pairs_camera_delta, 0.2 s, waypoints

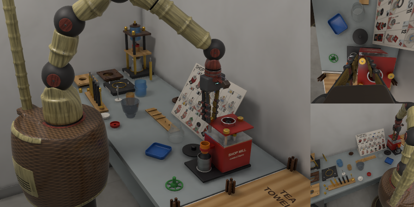R 224 49 1492, 1 90 43, 84 -24 48, 29. Camera 907, -2 -90 -43

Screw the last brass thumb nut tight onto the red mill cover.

position x=+0 y=+1 z=-1 rotation rx=-0.1 ry=-25.6 rz=-12.4 grip=-11
